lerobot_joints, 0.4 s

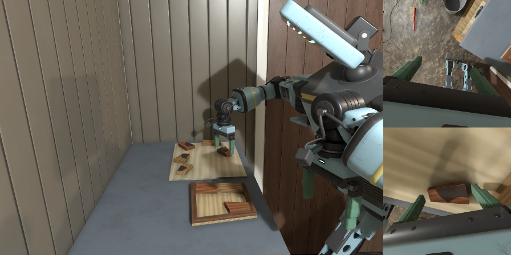R joints 116 111 -103 115 -96 78 -10, 271 -581 39, 0 0 -100, 25 -97 0, 106. L joints 103 49 -55 130 99 -115 81, 374 217 204, 0 0 -100, 0 -100 0, 110. Torso joints 407. Base. Camera 784 650 545, -26 -92 -28, -96 29 -4
{"right_j1.pos": 116.3, "right_j2.pos": 111.4, "right_j3.pos": -102.7, "right_j4.pos": 115.2, "right_j5.pos": -95.8, "right_j6.pos": 78.2, "right_j7.pos": -10.2, "right_grip.pos": 96, "left_j1.pos": 102.8, "left_j2.pos": 48.7, "left_j3.pos": -54.8, "left_j4.pos": 130.0, "left_j5.pos": 99.2, "left_j6.pos": -114.5, "left_j7.pos": 80.5, "left_grip.pos": 100, "t1.pos": 407.1, "forward.pos": 0.0, "left.pos": 0.0, "turn_left.pos": 0.0}

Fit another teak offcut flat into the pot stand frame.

{"right_j1.pos": 115.9, "right_j2.pos": 111.2, "right_j3.pos": -103.4, "right_j4.pos": 115.0, "right_j5.pos": -96.1, "right_j6.pos": 77.0, "right_j7.pos": -10.2, "right_grip.pos": 96, "left_j1.pos": 102.8, "left_j2.pos": 48.7, "left_j3.pos": -54.8, "left_j4.pos": 129.9, "left_j5.pos": 99.2, "left_j6.pos": -114.5, "left_j7.pos": 80.5, "left_grip.pos": 100, "t1.pos": 407.2, "forward.pos": -0.1, "left.pos": -0.2, "turn_left.pos": 0.0}
